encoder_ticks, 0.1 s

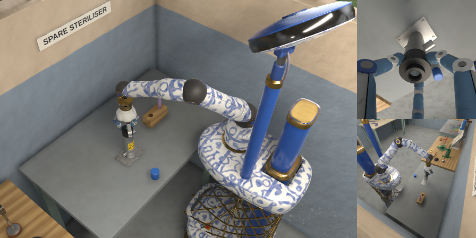R joints -64 46 -49 87 37 63 166, 497 284 193, 1 1 -100, -93 -37 -1, 44, tips 0 -31 146, 26 10 145, -25 20 146. Torso joints 564. Base. Camera -308 1059 1462, 38 -56 -73, -80 -59 4
1318,2570,1496,3040,2470,2769,3936,44,0,-31,146,26,10,145,-25,20,146,564,0,0,2048

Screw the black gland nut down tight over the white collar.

1316,2571,1497,3039,2470,2769,3937,31,0,-29,146,23,10,144,-23,17,145,564,0,0,2048
